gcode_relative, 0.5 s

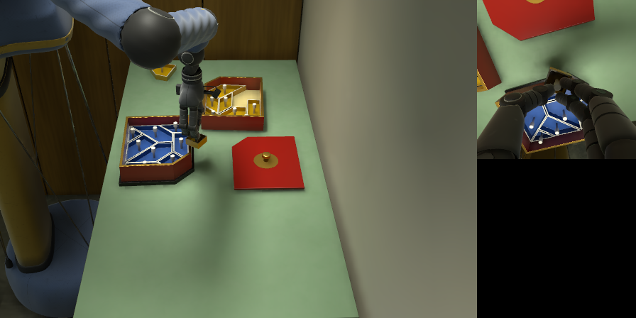R 496 -353 935, 0 -2 -100, -48 -88 2, 3, tips 0 -14 177, 15 15 179, -15 9 177. Base. Camera 291 -1763 1955, 19 76 -62, 97 -23 2

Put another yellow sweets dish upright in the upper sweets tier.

G91 G1 X82.7 Y111.2 Z0.1 A-0.5 B0.3 C12.5 S0.0
